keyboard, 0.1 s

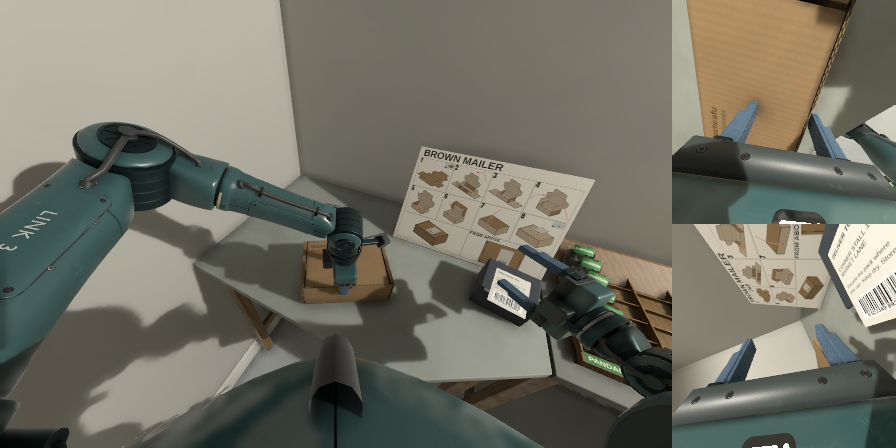R 371 381 275, -30 16 94, -6 98 -19, 84. L 16 478 325, 0 98 20, 4 20 -98, 71. Base. Head 0 43. Camera 561, 0 68 73, 100 0 0

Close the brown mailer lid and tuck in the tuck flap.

R> d7 f7 s24 e2 j1 L> x1
